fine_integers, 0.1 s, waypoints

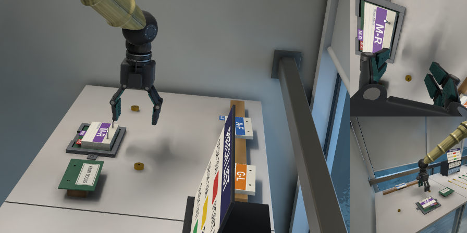R 646 -147 103, 0 0 -100, 99 -12 0, 88. Base. Camera 698 -1527 698, 3 92 -39, 100 -1 6
64572,-14739,10303,23448,20889,-78,8780,0,0,0

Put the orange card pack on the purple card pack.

70771,-19282,10215,23335,20894,-92,9083,53,0,0
